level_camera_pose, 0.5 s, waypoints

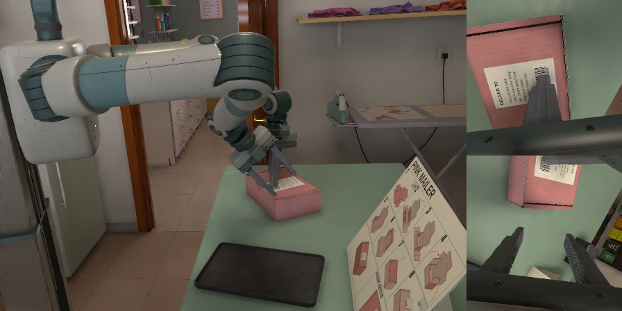R 112 459 1066, 57 79 23, 73 -62 28, 70. L 101 522 1206, -6 100 -2, -93 -7 -36, 0. Base. Camera 610, -2 33 94, 100 6 0
R528615517557579523573438528070 L525631552494600498407493464000 B500500500

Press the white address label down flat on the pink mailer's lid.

R528615517558578522573438528070 L525630552493600498407493464000
